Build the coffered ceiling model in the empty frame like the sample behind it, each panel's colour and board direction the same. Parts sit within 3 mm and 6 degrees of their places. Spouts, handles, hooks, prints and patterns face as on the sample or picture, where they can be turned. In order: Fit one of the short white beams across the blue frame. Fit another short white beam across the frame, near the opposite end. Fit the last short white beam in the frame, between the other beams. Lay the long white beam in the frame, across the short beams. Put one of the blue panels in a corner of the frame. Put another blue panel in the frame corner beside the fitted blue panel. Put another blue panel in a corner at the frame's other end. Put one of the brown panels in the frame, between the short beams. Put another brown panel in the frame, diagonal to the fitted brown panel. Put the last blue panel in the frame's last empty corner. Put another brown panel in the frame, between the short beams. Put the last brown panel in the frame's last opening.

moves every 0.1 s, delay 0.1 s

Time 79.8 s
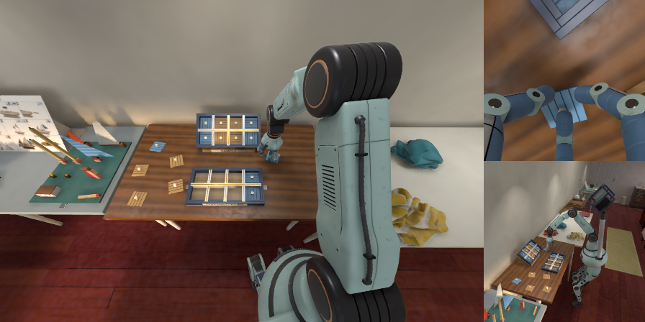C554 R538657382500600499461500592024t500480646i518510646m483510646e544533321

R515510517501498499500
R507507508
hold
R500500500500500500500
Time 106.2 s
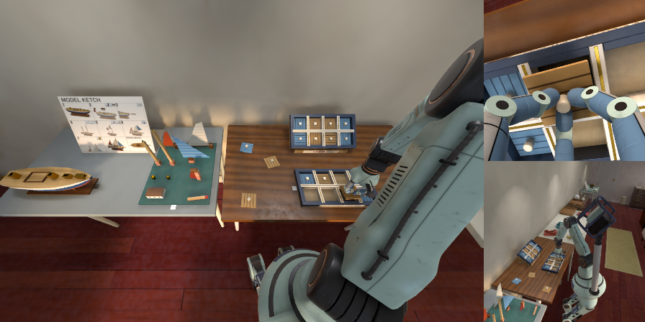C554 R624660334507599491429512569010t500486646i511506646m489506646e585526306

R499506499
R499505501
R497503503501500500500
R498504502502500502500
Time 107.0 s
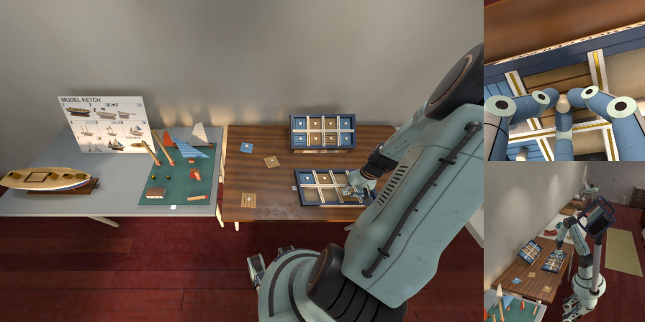C554 R623665334503600496428505570010t500486646i511505646m489506646e587527307

R502508499
R501506499
hold
R500501500t500508496i493494496m506495496
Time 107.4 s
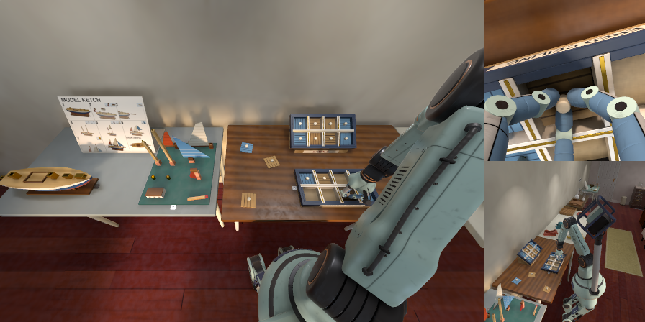C554 R624668333501600498428502570010t500486646i511506646m489506646e590529308

Rt500509496i492493495m508494495
Rt500510495i490492494m509493494
Rt500511495
Rt500508496i492494495m507495496
Rt500503499i497498499m502498499
R500500500t500499500i501501500m499501500
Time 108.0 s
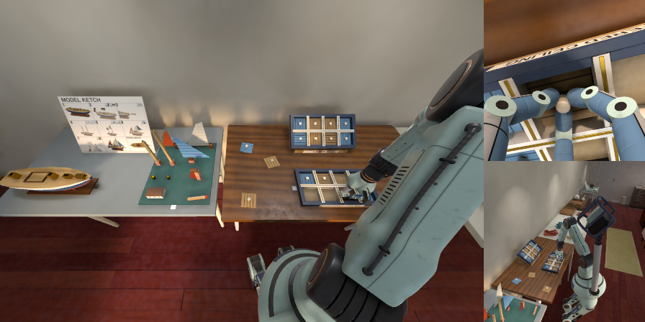C554 R624668334501600498428502570010t500486646i511506646m489506646e590529308

Rt500497500i503502500m497502500
R500500500t500495500i505502500m495503500
Ri504502500
Rt500499500i504502501
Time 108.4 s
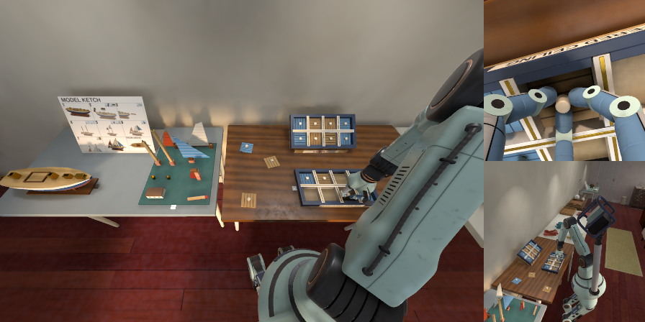C554 R624668333501600498428502570015t500482646i512507645m488506645e590529308

R500499500i504502501m495503501
R500492500i505503501
R498484502m496503501
R488478508500501500500t500499500
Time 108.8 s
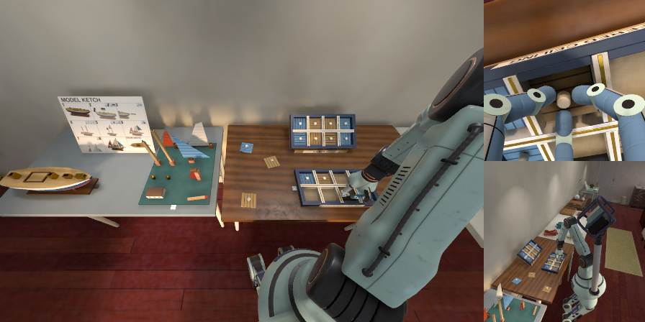C554 R624665333501600498428502570021t500482646i516509646m484509646e589528307

R476476515t500498500i501501500
R466483522500501500500m499501501
R459493526500502501500t500498501
R457498528500502501500
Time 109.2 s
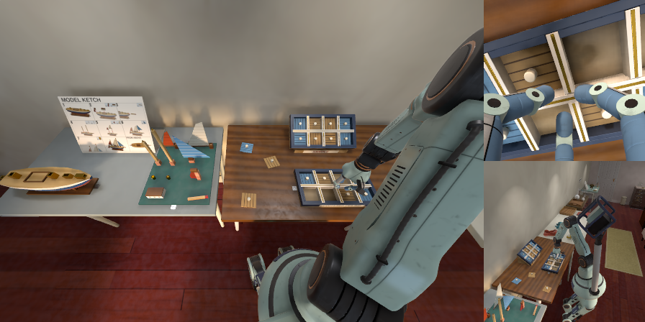C554 R612657341501600498430503571025t500480646i518510646m482510646e580523305

R457499528501502501500
R456500528501503501500
R456501528
R456501528500502500500
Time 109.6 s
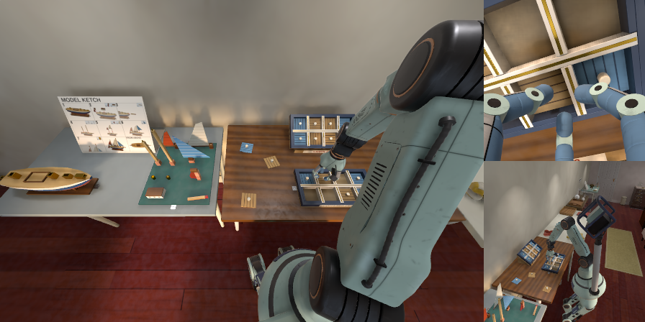C554 R592657353501600498432502574026t500479647i518510646m482511647e570523309

R457500528501502501500
R457500527501502501500
R457500528501502501500
R456500529501502501500
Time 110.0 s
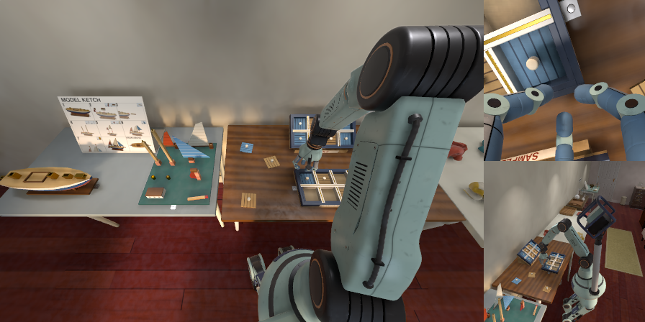C554 R573657365501600499435502576026t500479647i518510646m482511647e561525313

R456500528500502501500
R456500528500502501500
R457500528501502501500
R457500528501503500500
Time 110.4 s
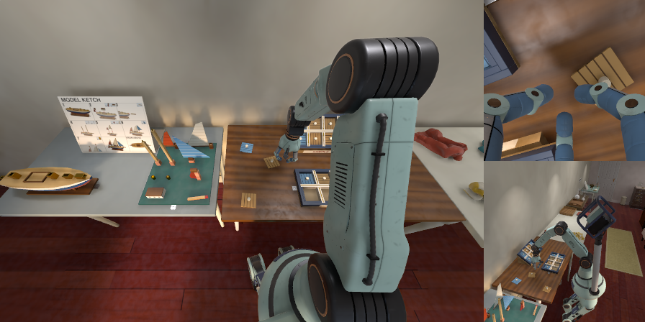C554 R553657378501600499437502578026t500479647i518510646m482511647e552530318

R457500528
R456501528501502501500
R456501528501502501500
R457500528501502501500
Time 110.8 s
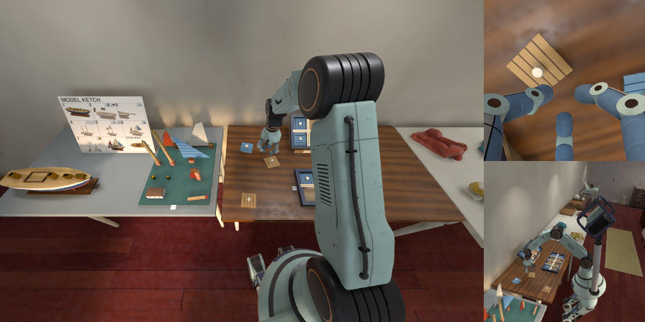C554 R534657390501600499440501580026t500479647i518510646m482511647e543537324

R457500528501502501500
R459502527501502501500
R462504524500502501500
R472507517
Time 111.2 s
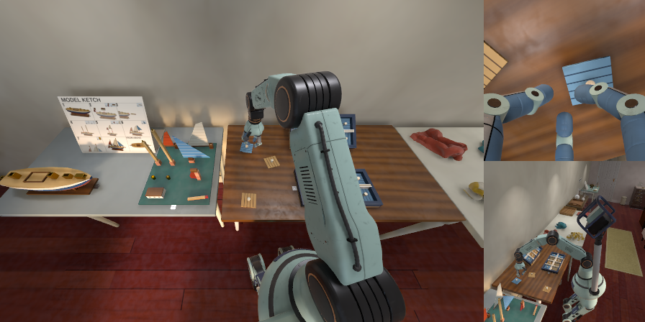C554 R515657402500600500443500582026t500479647i518510646m482511647e534547330

R483510511501501500500
R492507505
hold
hold
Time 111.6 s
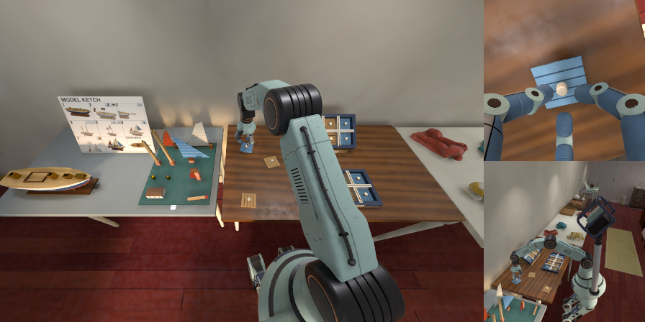C554 R509660406500600500444500583026t500479647i518510646m482511647e530555333

hold
hold
R502506502
R504512503
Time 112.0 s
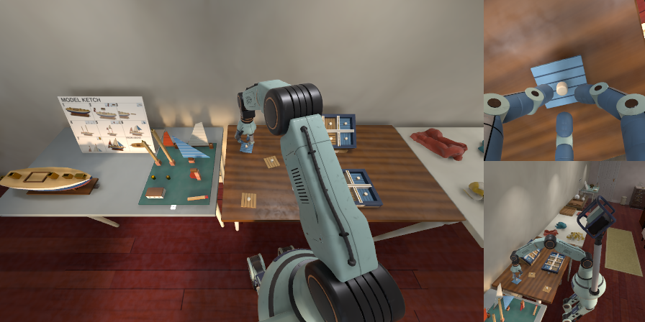C554 R509660406500600500444500583026t500479647i518510646m482511647e530555333

R503516502
R502517501t500507500i496498501m505497500
R501516501t500504499i499500500m502499499
R501513500t500506498i494497498m507496497
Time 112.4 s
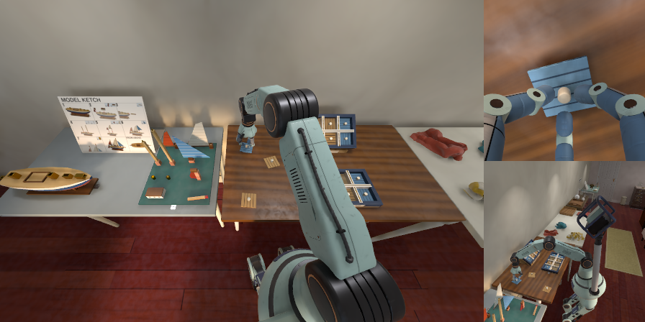C554 R510667407500600500444500583022t500482647i517509647m484510647e530559335

R500507500t500505500i495497500m504497500
R500502500t500503501i497498501m503498501
Rt500503501i497499501m502499501
Rt500501499i498499499m501499499
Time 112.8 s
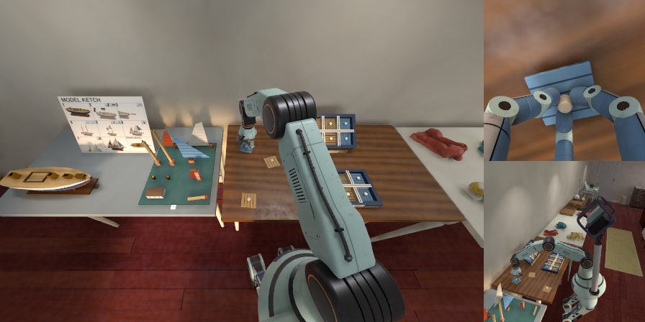C554 R510670407500600500444500583013t500486647i513507647m487507647e530561336

Rt500505497i493496496m506496496
Rt500509495i488493493m511494493
Rt500510495i487492492m513493493
hold
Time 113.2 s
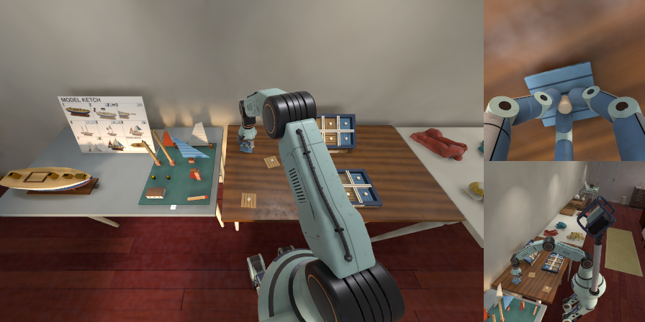C554 R510670407500600500444500583010t500488646i511507646m488506645e530561336

R500498500
R500490500
R502481498
R510474489499499501500
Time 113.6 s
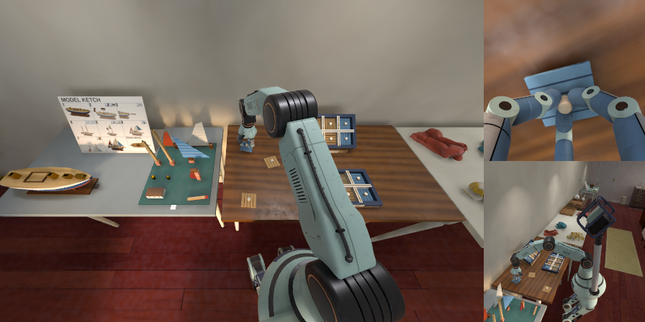C554 R510667407500600500444500583009t500488646i511506646m489506646e530560335

R519472479499498501500
R528478471499498501500
R534488465499497501500
R537496463498497501500
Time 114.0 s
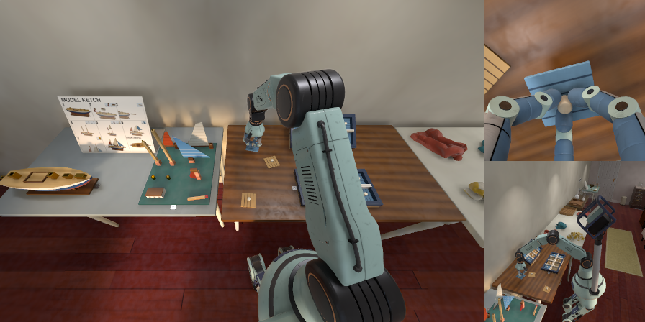C554 R520657397498600500441499581009t500488646i511506646m489506646e535546329

R537499462498497501500
R537500462498497501500
R537500462498497501500
R537500462498497500500
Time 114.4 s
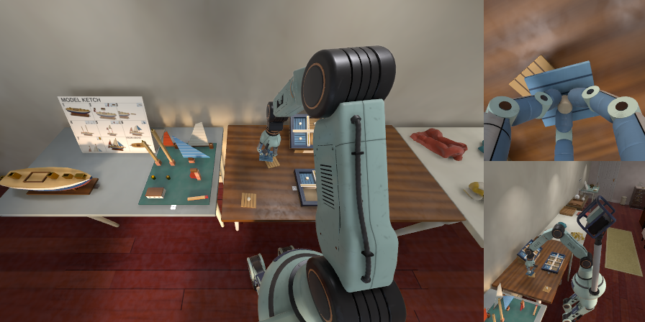C554 R536657380496600498437500578009t500488646i511506646m489506646e543534321

R536500462498497500500
R537500461498497501500
R537500462498497501500
R537499462498497501500
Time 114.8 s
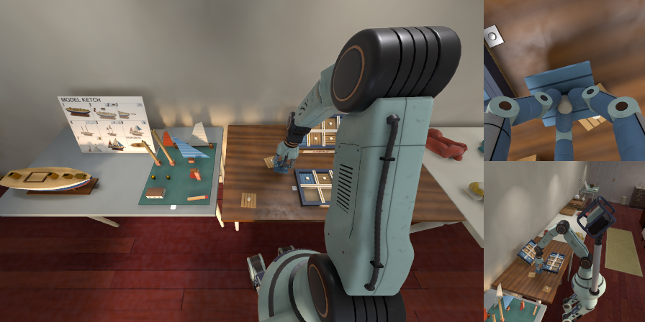C554 R553657363495600495434500575009t500488646i511506646m489506646e551526314

R537499462499497501500
R537500462499497501500
R536501463498497501500
R535501464498496501500
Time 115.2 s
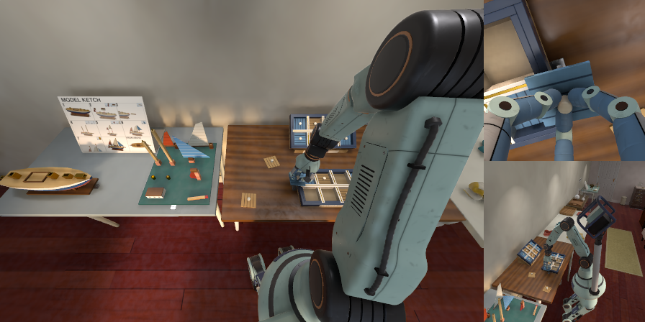C554 R569657346492600494430499572009t500488646i511506646m489506646e559521308

R533502466
R525506474499498500500
R515508484
R507506493499499500500
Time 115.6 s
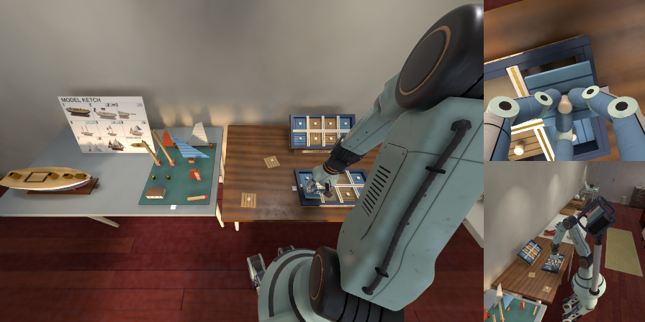C554 R582659334491599492428499569009t500488646i511506646m489506646e566519304

hold
hold
hold
R500502501500501499500
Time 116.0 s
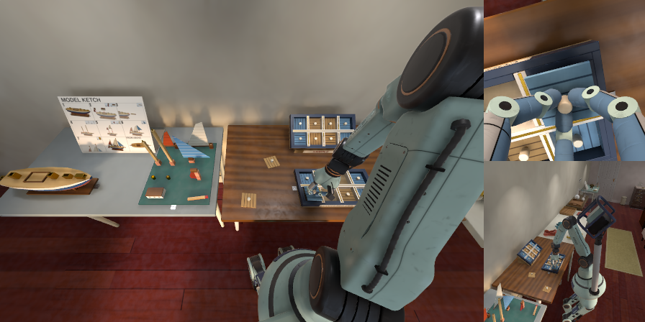C554 R583660332491599492427499569009t500488646i511506646m489506646e568519304

R499504503
R499505502500500499500
R500506501
R502505502
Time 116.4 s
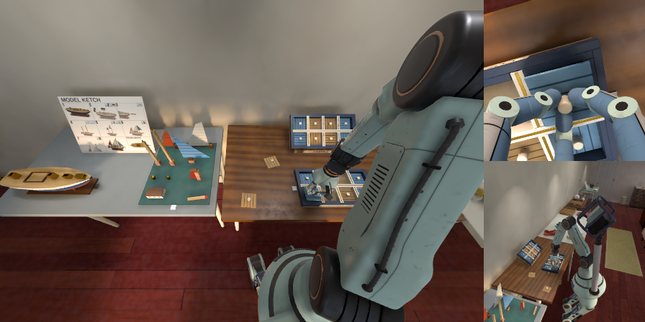C554 R582661333492599492428500569009t500488646i511506646m489506646e568520306

R503503503
R502504502502500498500
R500505500504500497500
R499507499505500496500
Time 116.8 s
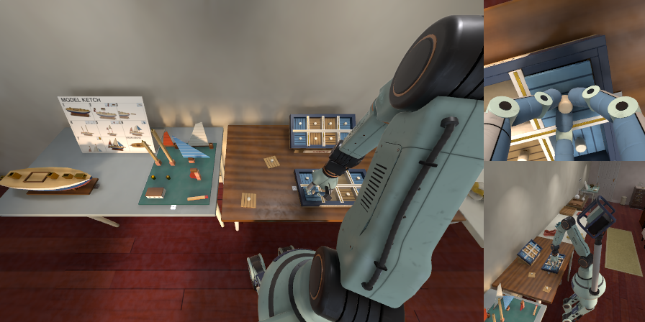C554 R583663334494600494428500569009t500488646i512506646m489506645e569522307

R498509498505500495500
R498509498
R499508499
R500506499
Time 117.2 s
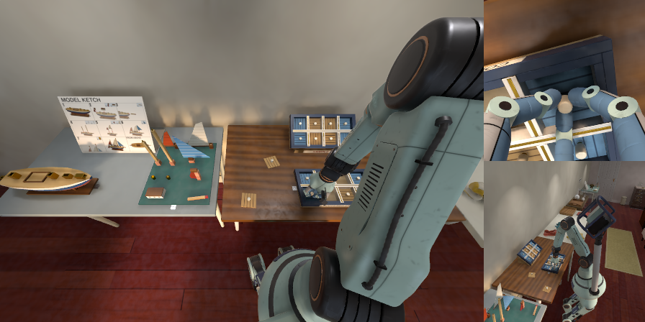C554 R583667333499600499428500569009t500488646i512506646m489506646e568522309

hold
R500501500
hold
R500501500
hold
Rt500507497i490495495m509496496
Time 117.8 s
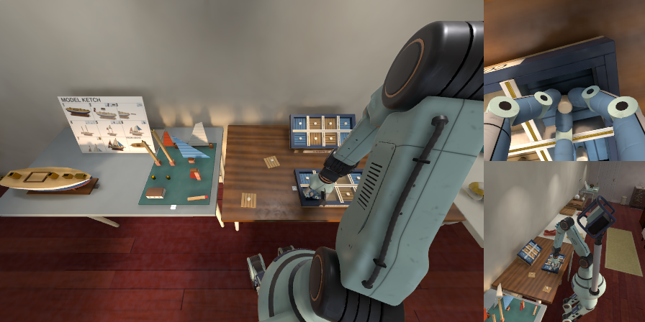C554 R583668333499600499428500569009t500488646i512506646m489506646e568523310

R500500500t500502499i497498498m503499498
Rt500499500i501501500m499500500
Rt500497500i503502500m497502500
Rt500495500i504503500m496503500
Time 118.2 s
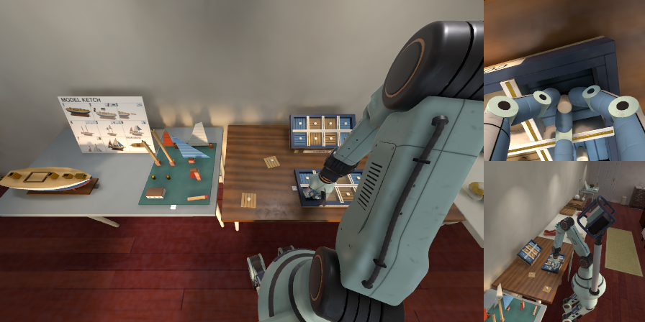C554 R583668333499600499428500569012t500486646i512506646m488506646e568523310

R499500500t500493500i506504500m494504500
Rt500495500i507505501m492505501
Ri508505502m492506502
R500500500i507505502m492506502
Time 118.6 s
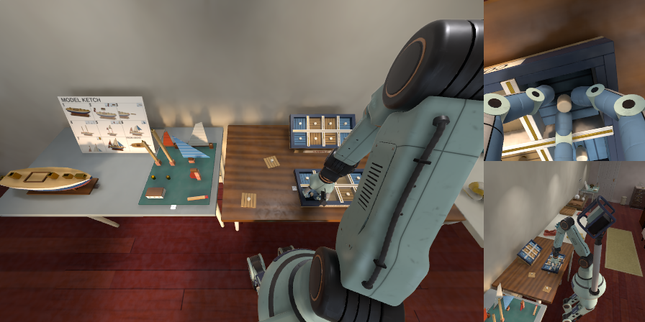C554 R582668333499600499428500569021t500480646i515508645m485508645e568523309

R500492500i507505502m493506502
R496484501i507505502m493505502
R483477503500501499500i501501501m499501501
R468476504i498499500m501499500
